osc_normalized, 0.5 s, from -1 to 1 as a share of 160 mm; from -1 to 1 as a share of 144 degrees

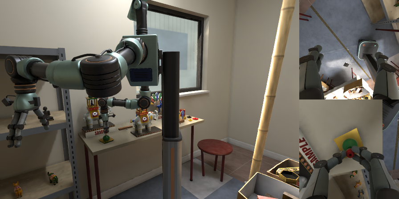R 390 -247 86, 0 -1 -100, -45 89 -1, 12, tips 0 -15 145, 12 14 146, -12 15 146. L 406 449 338, 1 -1 -100, 0 -100 1, 126, tips 0 75 145, 12 -74 147, -12 -74 147. Base. Camera -54 976 550, 7 -98 -17, -100 -7 -2

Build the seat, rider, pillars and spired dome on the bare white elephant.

[0.002, 0.001, -0.111, 0.000, 0.000, 0.000, 1.00, 0.000, 0.000, 0.000, 0.000, 0.000, 0.000, 0.000, 0.000, 0.000, 0.000, 0.000, 0.000, 0.000, 0.000, 0.000, -1.00, 0.000, 0.000, 0.000, 0.000, 0.000, 0.000, 0.000, 0.000, 0.000, 0.000, 0.000, 0.000]
